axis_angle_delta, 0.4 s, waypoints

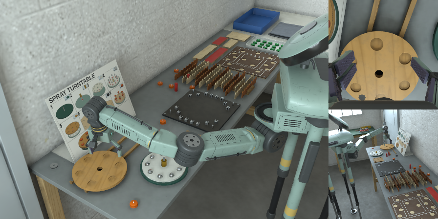R 854 132 73, -1 -17 -99, -100 7 -1, 106. Base. Camera 394 1103 992, 18 -81 -56, -98 -21 -1

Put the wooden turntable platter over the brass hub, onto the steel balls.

position: 1.4 0.4 -1.5; rotation: 0.06 -0.26 -0.96 2.3; gripper: 11.7
